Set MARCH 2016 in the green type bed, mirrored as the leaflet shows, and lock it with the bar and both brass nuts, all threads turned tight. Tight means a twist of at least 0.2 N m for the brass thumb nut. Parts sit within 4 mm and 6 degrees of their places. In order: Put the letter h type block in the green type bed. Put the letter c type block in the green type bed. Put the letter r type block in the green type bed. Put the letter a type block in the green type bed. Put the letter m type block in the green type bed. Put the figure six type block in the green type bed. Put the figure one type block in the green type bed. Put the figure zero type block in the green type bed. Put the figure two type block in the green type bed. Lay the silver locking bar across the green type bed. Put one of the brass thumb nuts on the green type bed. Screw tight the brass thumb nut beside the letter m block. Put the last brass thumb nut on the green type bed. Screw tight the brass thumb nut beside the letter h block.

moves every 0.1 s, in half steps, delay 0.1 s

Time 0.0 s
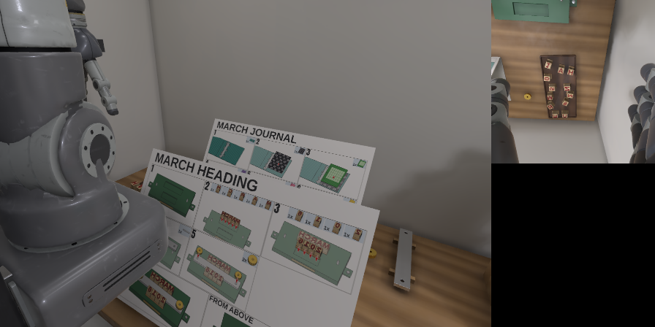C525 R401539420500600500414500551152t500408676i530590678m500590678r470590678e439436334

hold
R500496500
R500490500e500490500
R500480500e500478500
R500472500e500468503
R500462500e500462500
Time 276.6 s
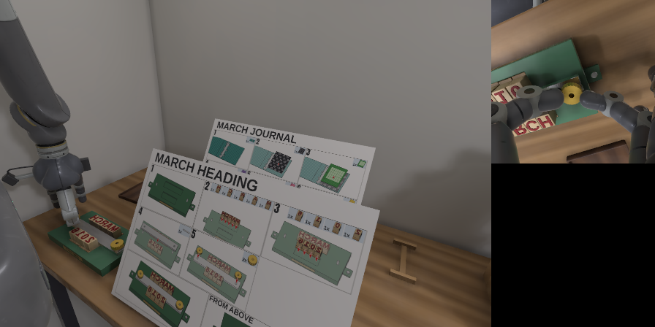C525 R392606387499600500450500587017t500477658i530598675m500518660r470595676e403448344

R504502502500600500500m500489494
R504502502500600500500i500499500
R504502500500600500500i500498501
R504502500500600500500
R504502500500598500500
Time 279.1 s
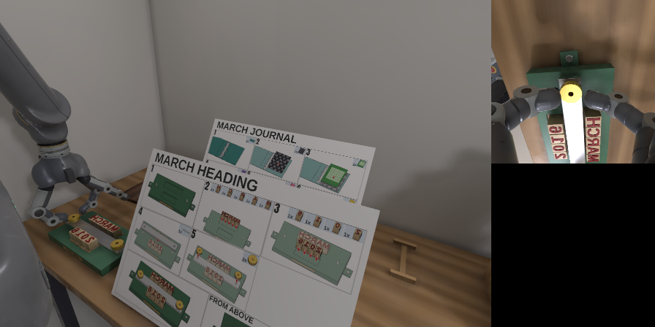C525 R393606387500600500553500585025t500474658i530622659m500523660r470624657e388451338

R497498501500402500500i500502498
R498500499500400500500
R498500499500400500500
R498500499500402500500
R498498499500402500500
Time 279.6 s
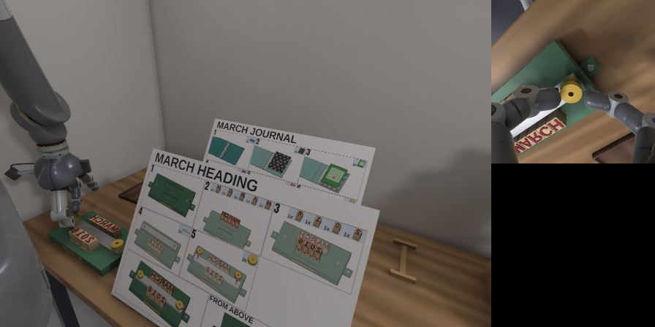C525 R392606388500600501460499592025t500474658i530625656m500523660r470624657e400448343

R499500497500402500500
R499500497500400500500
R499500497500400500500e528500511
R499500497500402500500
R500500496500402500500
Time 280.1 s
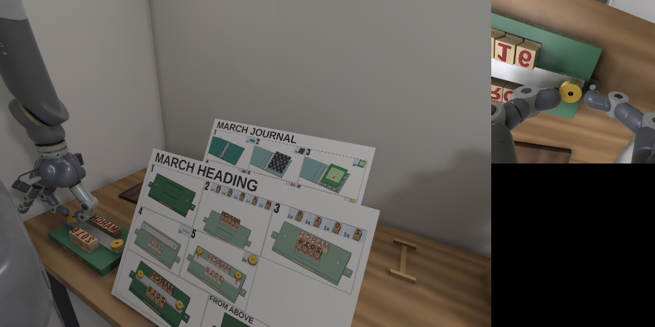C525 R392606387499600501402499518025t500474658i530625656m500523660r470624657e409448346

R502500496500402500500
R503500499500402500500
R501502498500402500500
R501502498500400500500
R503502499500402500500t500505500m500496500
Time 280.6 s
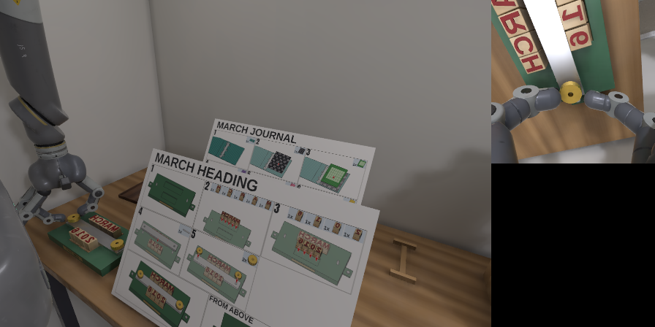C525 R392606386500600500429500429025t500474658i530625656m500523660r470624657e420449350

R503502499500414500500m500495500
R503502499500432500500t500505500m500495500e520504506
R499502497500460500500t500501499i500499501m500498499
R497502496500492500500t500505496i500495505m500492495r500495504
R496502498500530500500t500510493i500493506m500484490r500493506
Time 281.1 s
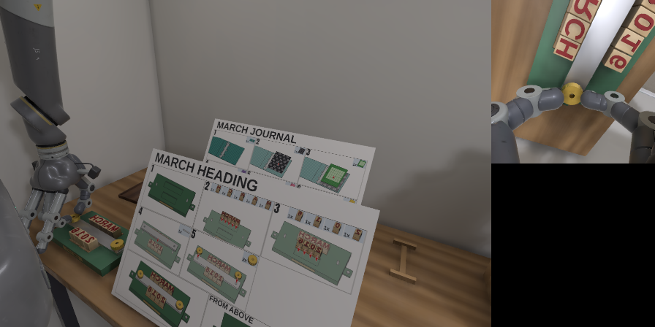C525 R393606386500600500484500401018t500477658i530625657m500518659r470624657e427450352

R496500498500562500500t500514492i500493506m500480488r500492506
R496500498500586500500i500492506r500492506
R496500500500598500500t500516492i500492506m500478488r500492506
R497500501500602500500t500515492i500492506m500479488r500492505
R497500501500602500500t500515493i500492505m500479489r500492505
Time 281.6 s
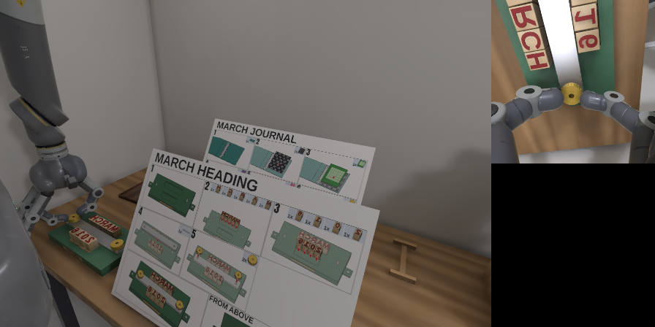C525 R392606386500600500424500435017t500477658i530613667m500518659r470612667e421449351

R496500503500602500500t500514493i500492505m500481489r500492505
R498502504500600500500t500513493m500482490r500492505e459498487
R498502504500600500500t500512494i500494503m500484491r500492505
R498502504500600500500t500511495m500485492r500494503
R500502504502600501500i500496502
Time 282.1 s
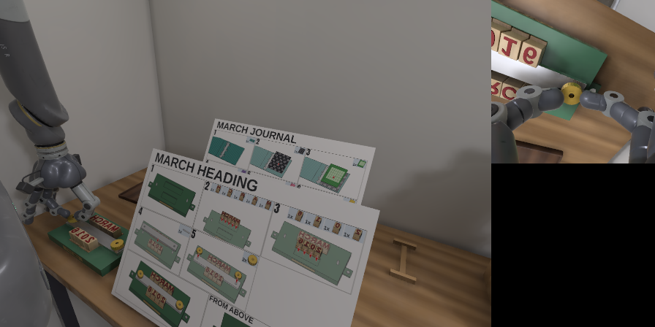C525 R392606387500600500403500526017t500477658i530602673m500518659r470600674e410448347

R500502504502602501500t500510495i500495502m500486493
R501502503500602500500r500498501
R503502504500600500500i500496502m500487493r500497501
R503502504500600500500e458506484
R504502502500600500500
